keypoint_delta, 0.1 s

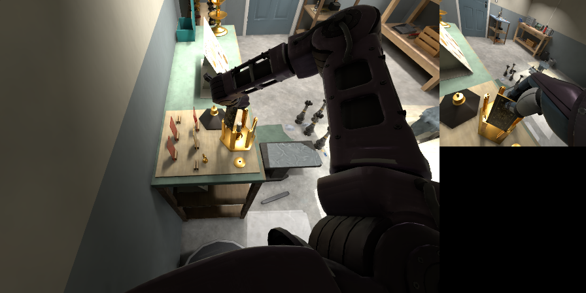R 48 464 494, -19 94 29, 84 1 55, 0, tips 13 34 103, 20 43 105, 5 43 105, -8 34 48, -18 34 43. Base. Head -18 56. Camera 719, 0 83 56, 100 0 0

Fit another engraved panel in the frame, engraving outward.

R499505499499500501499500501t506534478i495482489m498483489r500500500l500500500 B500500500 E501500
